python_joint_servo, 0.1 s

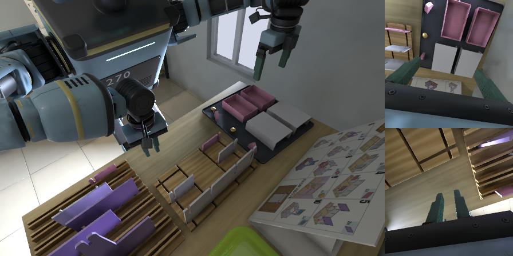R joints 138 32 -110 127 -86 73 102, 384 -112 842, 0 -1 -100, -17 -99 1, 22. L joints 143 55 -93 104 -75 100 -136, 495 293 999, 0 -1 -100, 10 99 -1, 110. Torso joints 336. Base. Camera 746 -237 1322, -53 43 -73, 66 75 -4
right.servo_j([2.402, 0.562, -1.921, 2.217, -1.499, 1.279, 1.775])
right.gripper.move(0.022)
left.servo_j([2.488, 0.952, -1.621, 1.808, -1.306, 1.752, -2.367])
left.gripper.move(0.110)
torso.move(0.336)
base.move(0.000, 0.000, 0.000)

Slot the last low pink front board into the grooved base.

right.servo_j([2.428, 0.669, -1.960, 2.305, -1.517, 1.283, 2.069])
